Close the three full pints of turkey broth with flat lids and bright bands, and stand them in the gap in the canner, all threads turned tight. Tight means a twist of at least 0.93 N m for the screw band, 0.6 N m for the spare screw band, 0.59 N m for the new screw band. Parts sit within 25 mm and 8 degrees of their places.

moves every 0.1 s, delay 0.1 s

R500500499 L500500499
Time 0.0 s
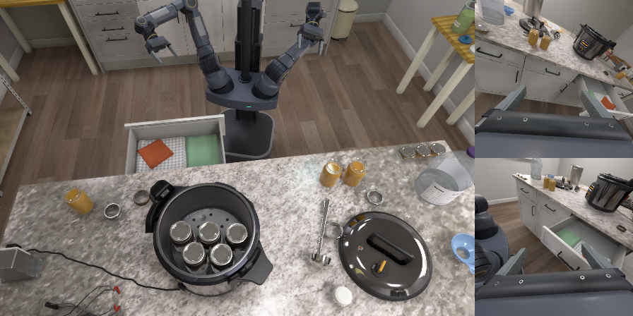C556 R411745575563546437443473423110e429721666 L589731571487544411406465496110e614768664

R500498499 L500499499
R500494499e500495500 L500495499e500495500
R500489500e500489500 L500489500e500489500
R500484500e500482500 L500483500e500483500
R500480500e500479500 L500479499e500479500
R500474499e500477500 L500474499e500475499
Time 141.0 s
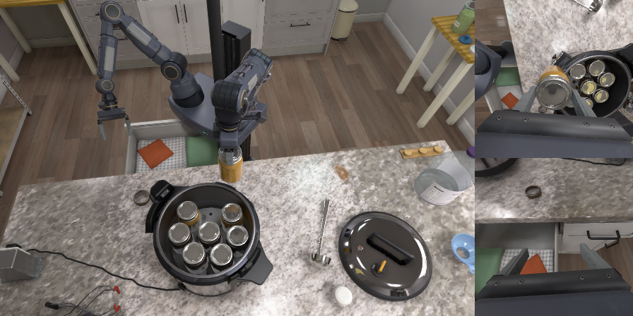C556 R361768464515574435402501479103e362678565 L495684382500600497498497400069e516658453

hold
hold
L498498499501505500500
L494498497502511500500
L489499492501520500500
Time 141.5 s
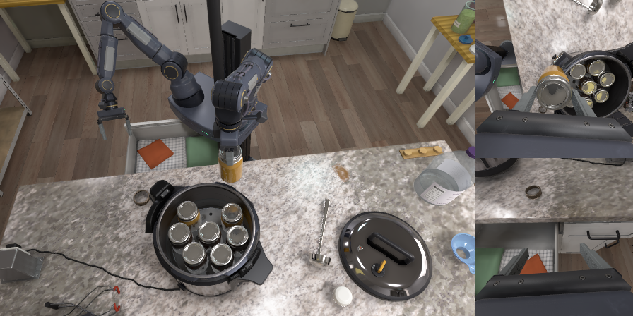C556 R362767464515574435402501479103e362678565 L495684382500600497495497400069e516658452

L485500488498528500500
L482500485496533500500
L481500485496534500500
L481500485496534500500
L482501485496534499500
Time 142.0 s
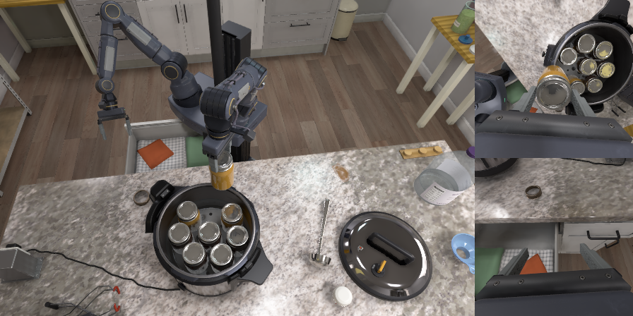C556 R361767464515574435402501479103e362678565 L487685375499600495449495414069e510661445

L482500485495534499500
L483500486496531498500
L487499490497524499500
L491499494498516499500
L497498498498508500500
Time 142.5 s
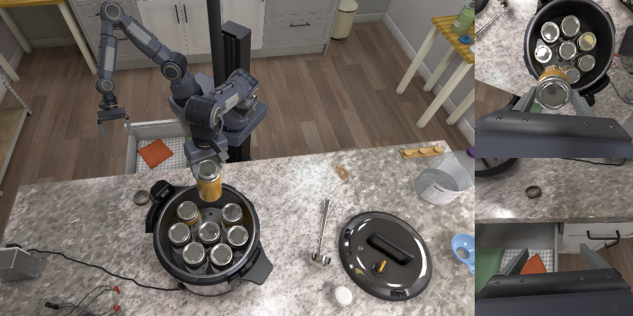C556 R361768464515574435402501479103e362678565 L478687367497599490411493455069e504666437

hold
hold
hold
L501503501501499500500
L501508499502500499500
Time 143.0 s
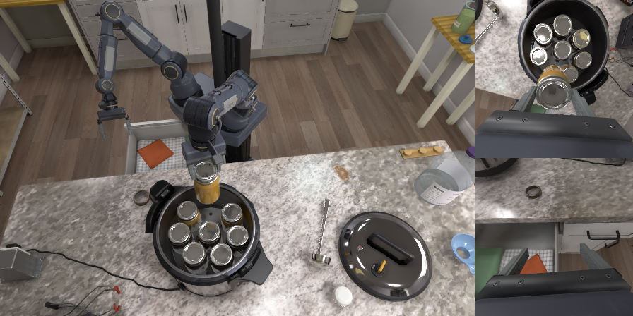C556 R362767464515574435402501479103e362678565 L477687366496599489408492461069e503667437

L501513498503500499500
L500515498503500499500
L500516498504500499500
L500516498504500499500
L500516498
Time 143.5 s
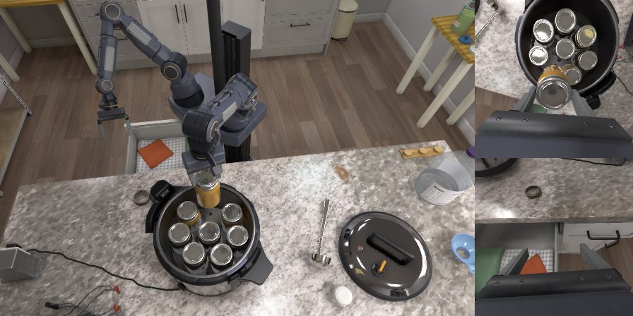C556 R361767464515574435402501479103e362678565 L477695365498600494408496461069e503669435

L500516499502500500500
L501515501
L500516501501500499500
L500516502
L501517502
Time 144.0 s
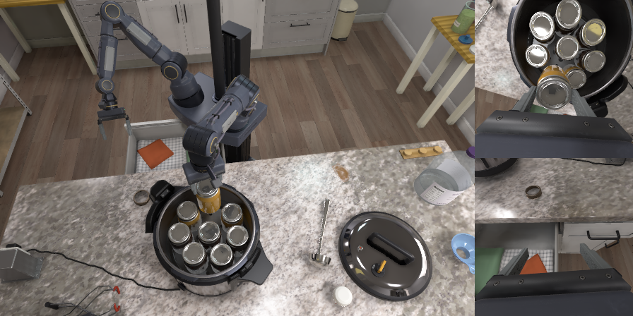C556 R362767464515574435402501479103e362678565 L476704363499600498408498461069e505669434

L502521502
L502525502
L501528502
L502528502
L502527502
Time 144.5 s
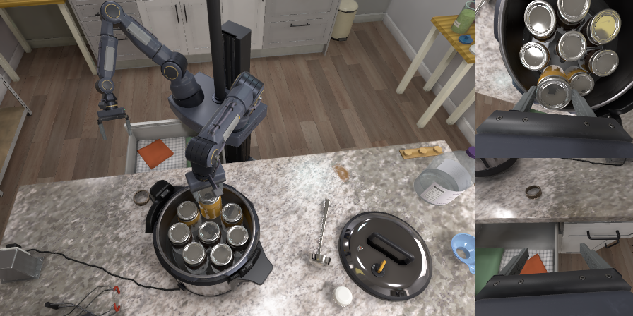C556 R362767464515574435402501479103e362678565 L477717363499600498408498461069e509668436

L502522502
L501517502
L500513502
L500512502
L501511501
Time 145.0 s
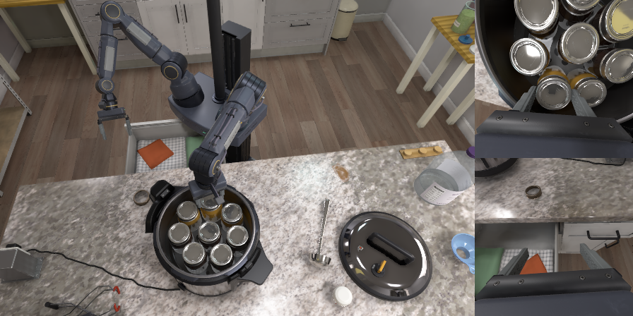C556 R361767464515574435402501479103e362678565 L477729364499600498408499461069e511668436

L501509501
L501506501
hold
hold
hold
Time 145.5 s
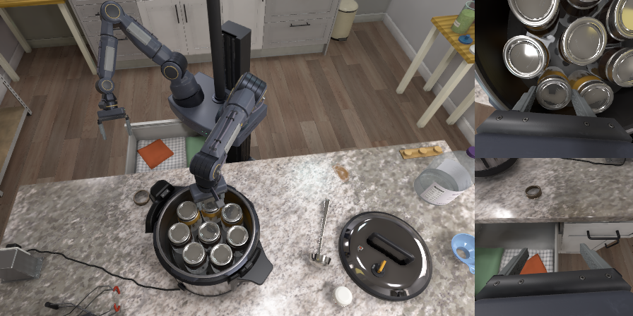C556 R361767464515574435402501479103e362678565 L477734364499600498408498461069e511668436

hold
hold
hold
L500501501500500500510
L500501501500500500508
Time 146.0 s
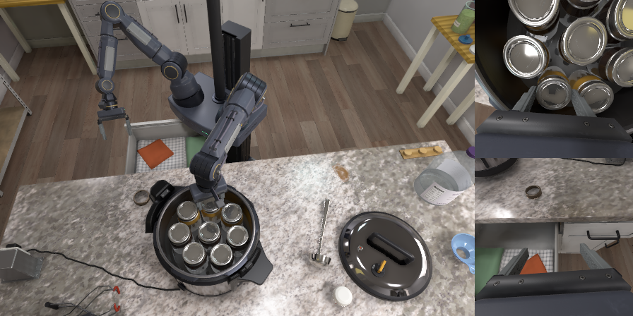C556 R361768464515574435402501479103e362678565 L477734364499600498408499461069e511668436

hold
hold
hold
L501499501
L501495501
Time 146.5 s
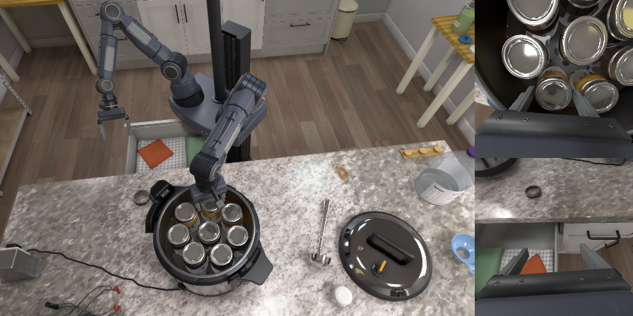C556 R361768464515574435402501479103e362678565 L477734364499600498408499461077e511668436

L501490501
L501482501
L501475501
L501466504500500500523
L502458510498500500500
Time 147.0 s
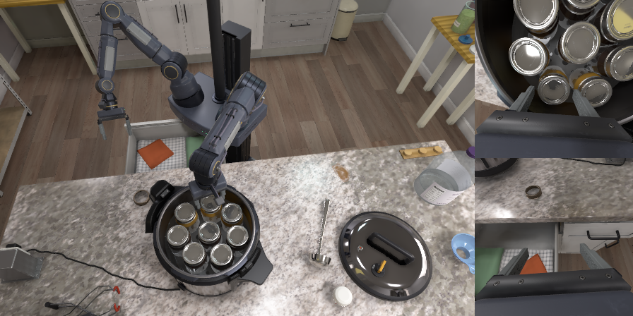C556 R361767464515574435402501479103e362678565 L477728364499600498408499461077e511668436

L505460521494500503500
L509470535488500506500
L510480545485500509500
L509484547486500512500
L507488538490500512500
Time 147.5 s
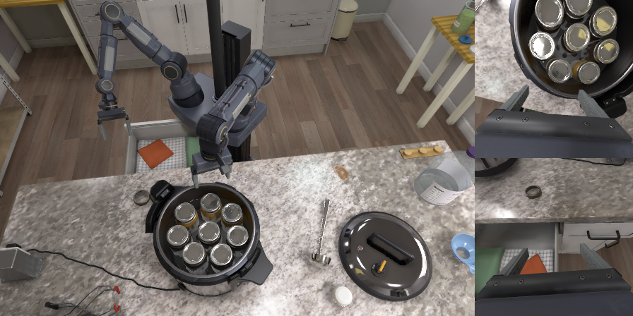C556 R362767464515574435402501478103e362678565 L480711377492598484409486462100e521657456

L505492526494500508500
L503495515497500505500
L501497507
hold
hold
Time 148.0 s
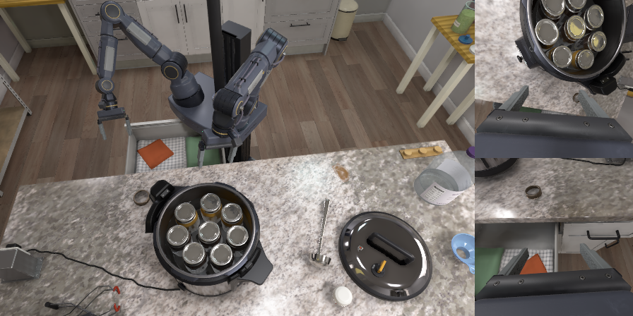C556 R361768464515574435402501479103e362678565 L481707389479594473412470464100e529654474

hold
hold
hold
L502499501
hold
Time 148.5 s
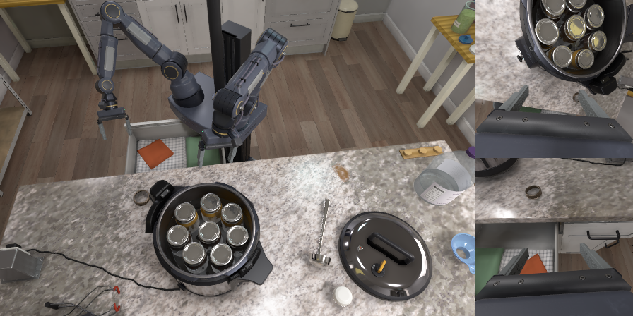C556 R361767464515574435402501479103e362678565 L481707389479594473412470464100e529654474

hold
hold
hold
hold
hold
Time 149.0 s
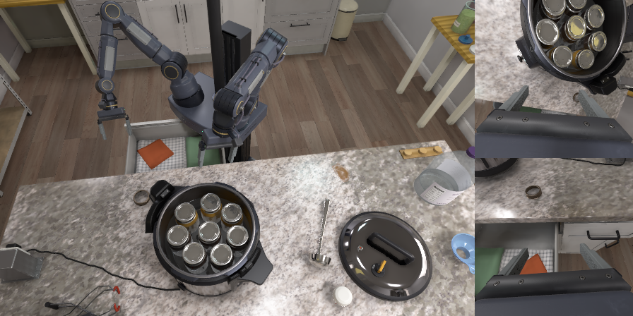C556 R361767464515574435402501479103e362678565 L482707389479594473412470464100e529654474

hold
hold
hold
hold
hold
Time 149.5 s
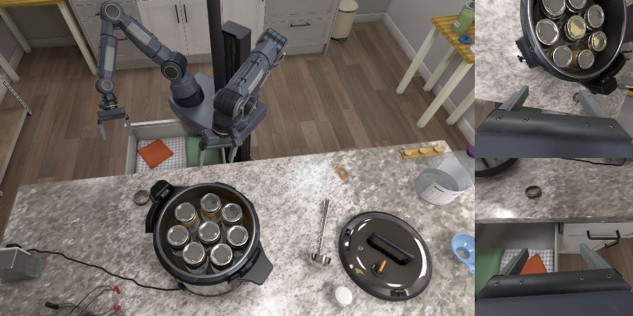C556 R361767464515574435402501479103e362678565 L482707389479594473412470464100e529654474

hold
hold
hold
hold
hold
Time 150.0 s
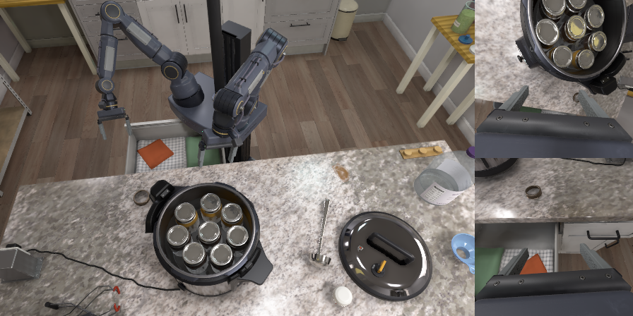C556 R361767464515574435402501479103e362678565 L482707389479594473412470464100e529654474

done
